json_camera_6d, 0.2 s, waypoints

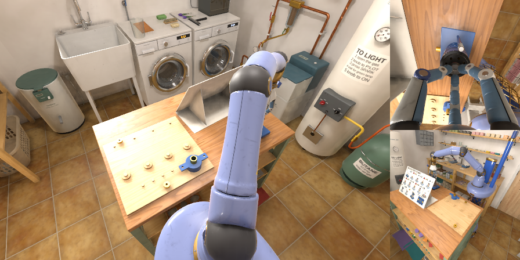R 292 -81 877, -1 66 75, 16 75 -65, 14, tips 0 -15 146, 14 7 146, -13 7 147. Base. Head -29 49. Camera 754, 0 -66 -75
{"arm": {"position": [0.292, -0.081, 0.877], "rotation": [0.987, -0.118, 0.113, 0.163, 0.745, -0.646], "gripper": 0.014, "thumb": [0.000, -0.015, 0.146], "index": [0.014, 0.007, 0.146], "middle": [-0.013, 0.007, 0.147]}, "base": [0.000, 0.000, 0.000], "head": [-0.499, 0.849]}

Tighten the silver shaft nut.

{"arm": {"position": [0.291, -0.084, 0.876], "rotation": [0.899, -0.326, 0.291, 0.437, 0.682, -0.587], "gripper": 0.014, "thumb": [0.000, -0.015, 0.146], "index": [0.012, 0.006, 0.146], "middle": [-0.016, 0.005, 0.148]}, "base": [0.000, 0.000, 0.000], "head": [-0.499, 0.849]}
